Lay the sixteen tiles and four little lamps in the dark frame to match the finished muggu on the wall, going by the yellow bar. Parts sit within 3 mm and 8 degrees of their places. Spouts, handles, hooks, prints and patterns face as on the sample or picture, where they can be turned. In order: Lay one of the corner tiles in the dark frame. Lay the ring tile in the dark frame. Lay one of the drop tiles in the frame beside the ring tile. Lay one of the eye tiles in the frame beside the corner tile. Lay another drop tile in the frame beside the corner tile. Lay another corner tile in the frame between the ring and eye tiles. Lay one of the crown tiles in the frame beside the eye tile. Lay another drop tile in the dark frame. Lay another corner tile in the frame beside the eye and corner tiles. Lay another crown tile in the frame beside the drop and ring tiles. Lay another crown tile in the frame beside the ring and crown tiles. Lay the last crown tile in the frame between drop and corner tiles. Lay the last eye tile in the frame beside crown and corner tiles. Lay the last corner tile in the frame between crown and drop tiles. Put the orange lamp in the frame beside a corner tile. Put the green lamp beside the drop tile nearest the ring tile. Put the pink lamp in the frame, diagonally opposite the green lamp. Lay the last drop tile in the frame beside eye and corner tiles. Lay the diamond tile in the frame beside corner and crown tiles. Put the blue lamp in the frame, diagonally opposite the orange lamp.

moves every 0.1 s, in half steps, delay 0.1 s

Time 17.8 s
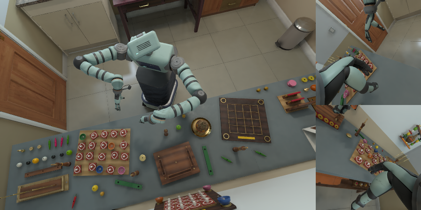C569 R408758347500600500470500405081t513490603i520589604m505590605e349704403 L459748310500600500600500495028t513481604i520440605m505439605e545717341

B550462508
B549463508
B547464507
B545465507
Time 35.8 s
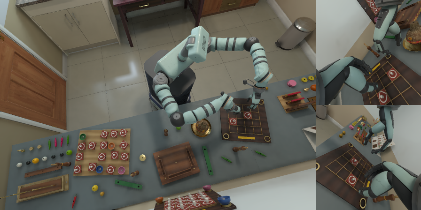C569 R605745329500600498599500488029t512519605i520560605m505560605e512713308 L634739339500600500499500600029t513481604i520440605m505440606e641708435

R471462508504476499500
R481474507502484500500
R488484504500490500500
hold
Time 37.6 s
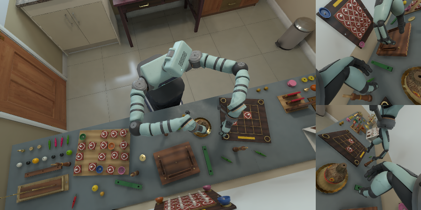C569 R536739290500600500596500472029t512519605i520560605m505560605e441712295 L571739288500600500529500596029t513481604i520440605m505440606e606707378

B494442422
B494441421
B494442422
B494443423
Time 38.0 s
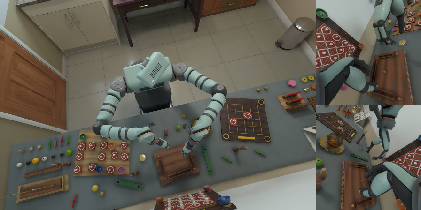C569 R477739272501600500587499450029t512519605i520560605m505560605e387712301 L511739263500600500551500586029t513481604i520440605m505440606e567707341

B495445426
B495447430
B496451435
B496456442
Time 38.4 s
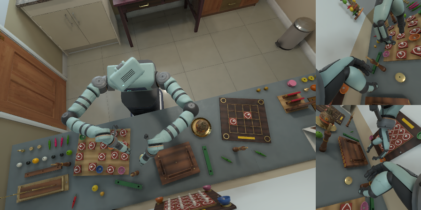C569 R422739269501600499574499432029t512519605i520560605m505560605e340712317 L453739253500600500569500573029t513481604i520440605m505440606e524708317

B497462449
L507496503 B498469457
B499476467
B499483477
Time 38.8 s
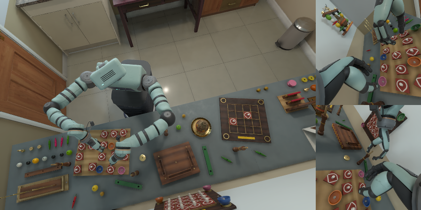C569 R388739274501600499564499423029t512519605i520560605m505560605e314712332 L416739253500600500578500563029t513481604i520440605m505440606e496708307

B499490487
hold
hold
hold
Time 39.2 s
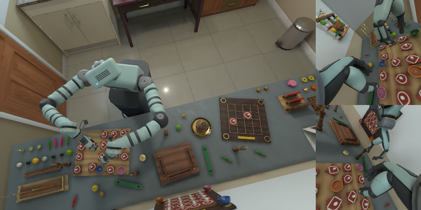C569 R383739275500600499562499422029t512519605i520560605m505560605e309712335 L411739254500600500579500561029t513481604i520440605m505440606e491708306

hold
hold
hold
hold
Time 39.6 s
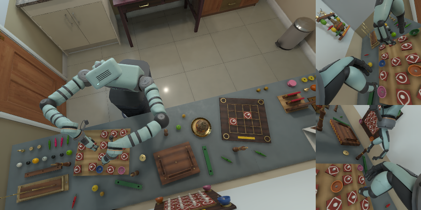C569 R383739275500600499562499422029t512519605i520560605m505560605e309712335 L411739254500600500579500561029t513481604i520440605m505440606e491708306

hold
R497510509500492500500 L498508498500496500500
R494524517500482500500 L491522491500492500500
R489540524500474500500 L484534486500488500500
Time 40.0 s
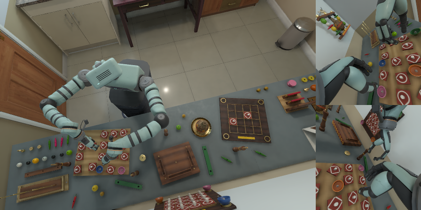C569 R383742277500600499567499426029t512519605i520560605m505560605e308714335 L410742253500600500577500563029t513481604i520440605m505440606e490708305

R486550530500466500500 L481544481500486500500
R487554534500462500500 L478552477500482500500
R487552534500462500500 L476558475498480500500
R487554534500464500500 L476560475498480500500
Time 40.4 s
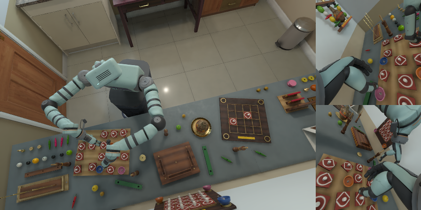C569 R380754283500600499585499447029t512519605i520560605m505560605e302724338 L405753247500600500568500573029t513481604i520440605m505440606e485713303

R489554534502464500500 L476558475498480500500
R489554532502462502500 L476558475498480500500
R487554532500462502500 L478558475500480500500
R487556534500462500500 L478560475500480500500
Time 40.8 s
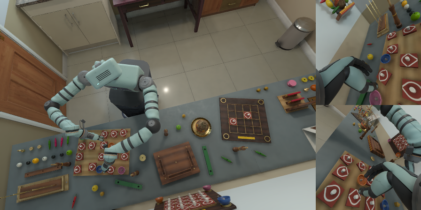C569 R377766290500600499596500473029t512519605i520560605m505560605e299734341 L400767241500600501556499583029t513481604i520440605m505440606e476719300

R489554534500462500500 L476556477498482500500
R489552532500464502500 L479550481498484500500
R490548530502466502500 L483542482498486500500e455524497
R492538526502474500500 L490532487498488500500
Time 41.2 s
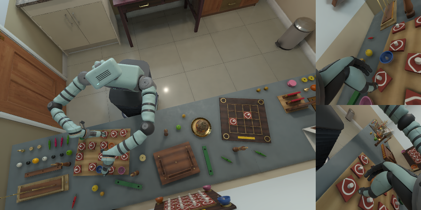C569 R375779297500600500600500501029t512519605i520560605m505560605e298742343 L395779236500600501546499589029t513481604i520440605m505440606e467725299

R495526519500482500500 L493520493498492500500
R498512510500490502500 L496508499
L500500500500498500500
R502496502500500500500
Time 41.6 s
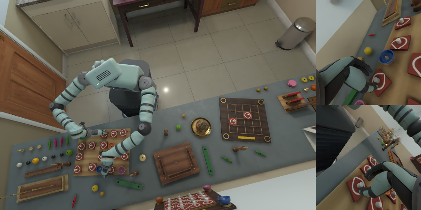C569 R374783299500600500600500509029t512519605i520560605m505560605e297745344 L394782234500600500542500591029t513481604i520440605m505440606e464726299

hold
hold
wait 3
R500510500t500505500i500497500m500497500 L503508504t500497500i500502500m500504499
R500522500t500508500i500495500m500495500 L505520503t500495500i500504500m500506499
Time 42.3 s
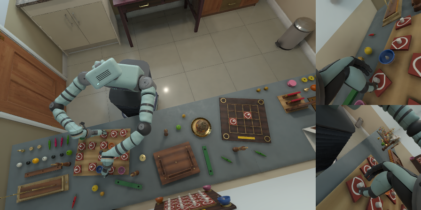C569 R374784299500600500600500509028t512519605i520560605m505560605e297745344 L394783234500600500542500591028t513481604i520440605m505440606e464727299

R500522500i500495500 L503524504t500495500
R502516500t500506500i500494500m500495500 L502518502t500496500i500504500m500505500
R502508502t500506500i500494500m500495500 L503508504t500496500i500504500m500504500
Rt500506500i500494500m500495500 Lt500496500i500504500m500504500
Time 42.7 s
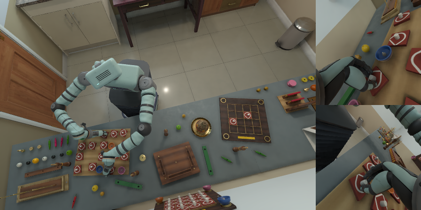C569 R374788299500600500600500509013t512528605i520553606m505553605e298748344 L394788235500600500542500591017t513475604i520445605m505447605e464729299

Rt500506500i500494500m500495500 Lt500496500i500504500m500504500
Rt500501500i500499500m500495500 Lt500496500i500504500m500504500
Rm500495500 Lt500496500i500504500m500504500
R500494502m500495500 L500494502t500496500i500504500m500505500
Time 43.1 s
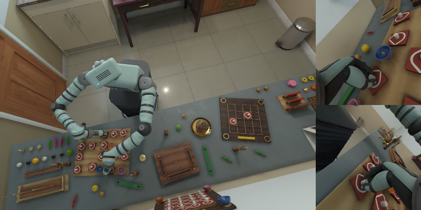C569 R374788299500600500600500509008t512529605i520551606m505548606e298748344 L394788235500600500542500591008t513471605i520449605m505451605e464729299

R500476502t501508498i500495499m500499499 L500476502t500499500i501500500m501500500
R502454502500502500500t501512496i499493498m500499498 L503452504t500495498i500501499m500501499
R504440499500510500500t501511497i499494498 L507428507500506500500t501491497i499503499m500502498
R504432497500520500500t501508498 L512412514500512500500
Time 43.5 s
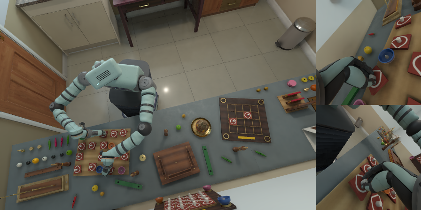C569 R374780298500600500600500506004t512532605i521550606m505547605e297743344 L394779235500600500543500590006t513470604i520449605m506452605e465725299

R505434493500526500500m500498499 L524408527500514500500i499505499m499504499e537456505
R508442487500532500500t502507498 L534412537500518500500t500493498m499504499e550454509
R511446480500534500500 L545420544500520500500
R515448476500534500500 L550426549500520500500i499505498
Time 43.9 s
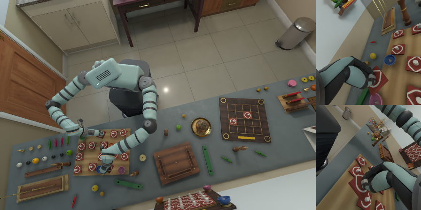C569 R375767295500600500599500483005t511532605i521550606m505547605e297735343 L401760242500600499555501584005t513469604i520450606m505454605e478715301

R514450472500536500500 L553430555502520500500
R514452470498536500500t502508497i499493498 L553432555502520500500
R516454469498534500500 L550436553502518500500
R516454469500534500500 L548440549502516500500
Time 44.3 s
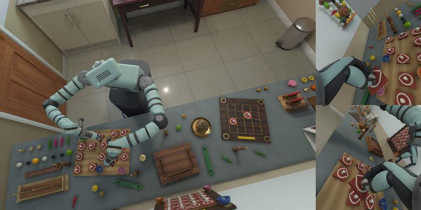C569 R378757288500600500590500457004t512532605i521550606m505547605e299727340 L412746253500600499566501575005t513469604i520450605m505454605e493708307

R515456467500534500500t503508498i498493498 L538452539502514500500
R515456467498534500500 L526466528502510500500
R515456465498536500500t503509498 L513480516
R515456465498534500500
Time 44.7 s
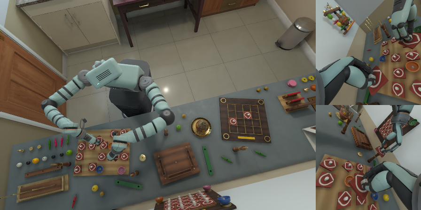C569 R382748280500600501576500435004t512532605i521550606m505547605e305719336 L418739259500600500572500570005t513469604i520450605m505454605e500706310

R516458469500532500500t503510497i498492497m500498499
R514460472500532500500
R511466478498526500500
R508476487498516500500
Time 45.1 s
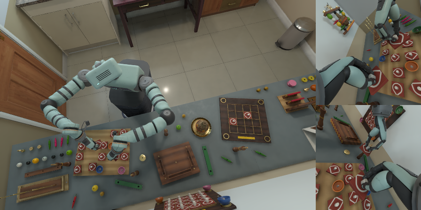C569 R385740274500600501559501419004t512532605i521550606m505547604e311712333 L419739259500600500571500570005t513469604i520450605m505454605e500706310

hold
hold
hold
R500496502
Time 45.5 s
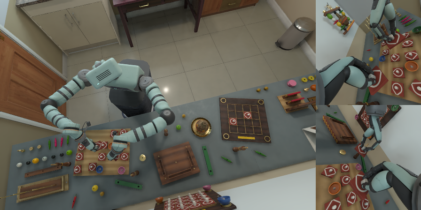C569 R385739272500600500556500417004t512532605i521550606m505547604e312711333 L418739259500600500571500570005t513469604i520450605m505454605e500706310

R500496502
hold
B500505505
B500513514
R507496503500502500500 B500523525
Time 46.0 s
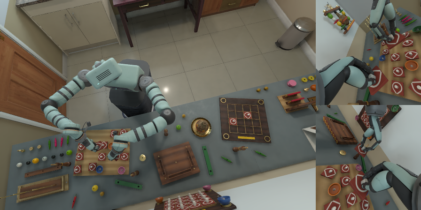C569 R389739272500600500558500419004t512532605i521550606m505547604e316711331 L422739259501600500570500571005t513469604i520450605m505454605e504706312

B499532535
B499541543
R507496503 B498548551
B497554559
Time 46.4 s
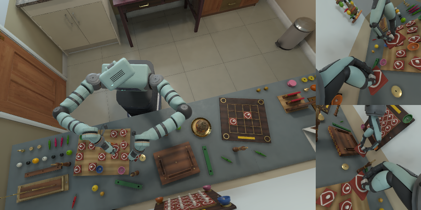C569 R426739267500600500567500426004t512532605i521550606m505547604e345711317 L461739259500600500560500580005t513469604i520450605m505454605e534706322

B497559565
B497563569
B496566572
B496568573
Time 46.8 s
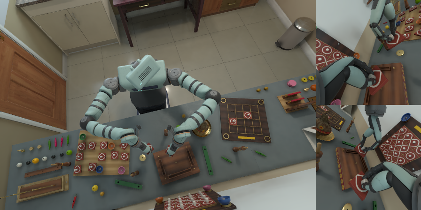C569 R484739271500600501581500442004t512532605i521550606m505547604e395711302 L520739270500600500542500591005t513469604i520450605m505454605e578706347

B496568573
B496567572
B496564569
B497559564
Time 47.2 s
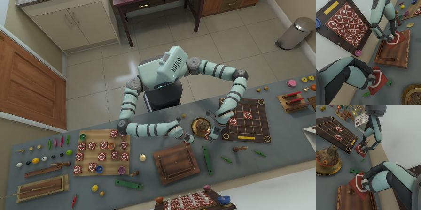C569 R544739288500600500592501461004t512532605i521550606m505547604e450711299 L580739295500600500521500598005t513469604i520450605m505454605e619706383

Rt504510497i498491497m500499500 B498553558
B498547552
B498540544
B499532534
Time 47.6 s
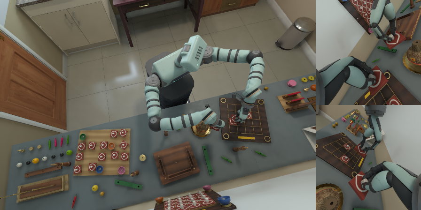C569 R585739308499600500597501477004t512532605i521550606m505547605e489711303 L619739321500600500505500600005t513469604i520450605m505454605e643706413

Rt503507498i498493498m501500500 B500523524
B500513515
hold
Rm499500500
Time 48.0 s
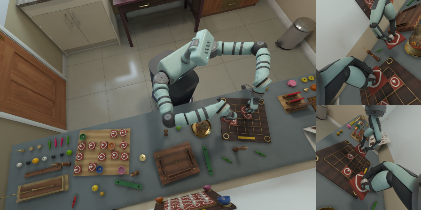C569 R597739316500600500598501482005t513532605i521551606m506547605e501711306 L630739330500600500500500600005t513469604i520450605m505454605e649706424

hold
Lt501493498i499506498m501501499
hold
hold
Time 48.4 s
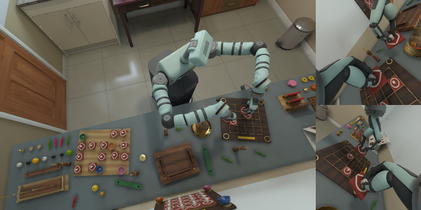C569 R596739316500600500598500481005t513532605i521551606m505547605e501711306 L629739330500600500500500600005t513469604i520450605m505453605e649706424

hold
hold
R504504499500508500500 L499502506
R514512498500516498500 L504510512
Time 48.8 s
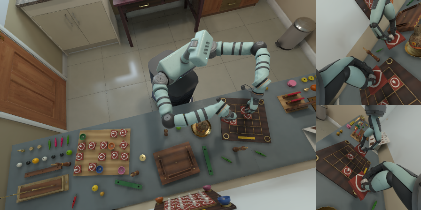C569 R596739315500600500598500479005t513532605i521551606m505547605e502711306 L629739330500600500500500600005t513469604i520450605m506453605e650706424

R522522497498524498500 L511518517
R528528496498532498500 L513524520498502500500
R532530495499534496500t502507498i498491497 L514532524
R531532493499536496500t502508498m501499500 L516534528498502500500
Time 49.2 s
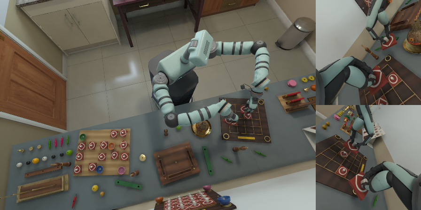C569 R602746314501600500591499458005t513532605i521551606m505547605e508711308 L632745334500600499501501600005t513469604i520450605m506453605e652709429

R529532494498536498500t502509497i498490497 L517536530
R530532496498536498500 L517538532500502500500
R531530493499536496500i498491497 L517540530500504500500
R531532493499534496500 L517540530
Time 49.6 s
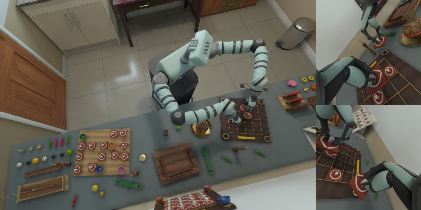C569 R610754312502600499576497435004t513532605i521550606m506547605e517712311 L636755341500600498503502600005t513469604i520450605m506453605e654714437

R529534494499534496500 L516540528498502500500
R527532494499536496500 L514540526498502500500
R527532494499536496500 L514542526
R525534494500534498500 L514544524500502500500t502493498
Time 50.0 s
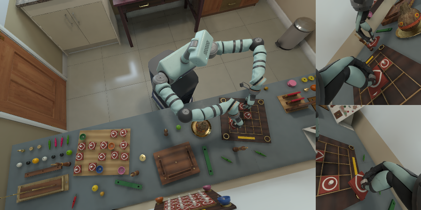C569 R617762310504600498555496417004t512532605i521550606m506547605e528714316 L640765346499600497505503600005t513469604i520450605m506453605e656718443

R523536494500534498500 L511544521498502500500
R522538497499536496500 L509546517498502500500
R518540497499536496500 L506544513
R516542496499534496500 L503542510500502500500
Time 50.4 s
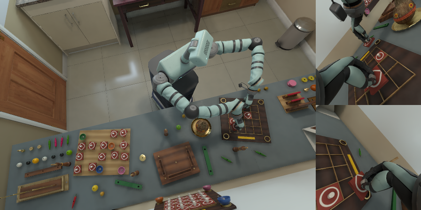C569 R623771309505600497531495405004t512532605i521550606m506547605e538719323 L643775350499600496506504600005t514469604i520450605m506453605e656722447

R510542499499532496500 L499536504
R504540499499530496500 L496530501
R500538500500520498500t503507498i498493498 L496522501500500498500e501508492
R498536500 L498512500
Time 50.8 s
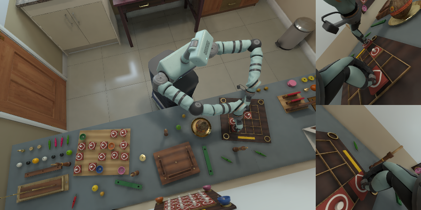C569 R625781308506600496510495401004t513532605i521550606m506547605e545725330 L643783351499600496507504600005t514469604i520450605m506453605e657725447

R496520501 L496504503
L496500501
hold
hold
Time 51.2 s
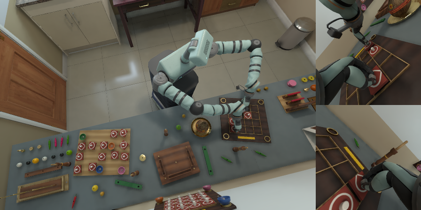C569 R625784308506600496510495401005t513532605i521551606m506547605e545727330 L643784351500600496507504600005t514469604i520450605m506453605e657725447

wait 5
R494496501
hold
hold
hold
R494498503498494500500 L498498500
